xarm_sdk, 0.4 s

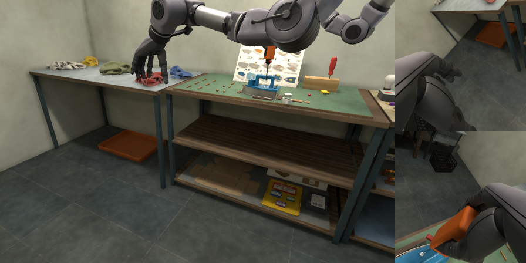R 544 -236 1059, 0 1 -100, 59 80 1, 36, tips 18 21 125, 23 72 126, 5 73 126, -12 64 121, -32 63 109. L 592 425 985, 0 0 -100, -100 0 0, 96, tips 15 12 123, 26 -105 124, 5 -106 125, -16 -106 122, -40 -102 103. Base. Camera -43 846 1141, 65 -63 -43, -70 -72 1
right.set_servo_cartesian([544.4, -236.3, 1058.9, 179.6, -0.5, 143.5])
right.set_gripper_position(319)
right.move_thumb(17.8, 21.3, 124.7)
right.move_index(22.7, 72.3, 126.0)
right.move_middle(5.0, 72.5, 126.3)
right.move_ring(-12.3, 64.3, 121.4)
right.move_little(-31.5, 63.4, 108.9)
left.set_servo_cartesian([592.0, 425.0, 984.7, 180.0, 0.0, -90.0])
left.set_gripper_position(850)
left.move_thumb(15.0, 12.0, 123.1)
left.move_index(25.9, -105.4, 124.4)
left.move_middle(5.0, -106.2, 125.3)
left.move_ring(-16.1, -106.3, 121.7)
left.move_little(-39.7, -102.0, 103.2)
base.move(0.0, 0.0, 0.0)

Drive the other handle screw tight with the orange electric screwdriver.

right.set_servo_cartesian([544.7, -236.9, 1037.2, 179.4, -0.5, 143.7])
right.set_gripper_position(185)
right.move_thumb(19.8, 53.3, 113.7)
right.move_index(20.7, 53.3, 121.1)
right.move_middle(5.0, 60.6, 122.3)
right.move_ring(-12.3, 61.4, 120.5)
right.move_little(-31.3, 63.4, 108.9)
left.set_servo_cartesian([592.4, 424.8, 984.9, 180.0, 0.0, -90.0])
base.move(0.1, 0.0, 0.0)
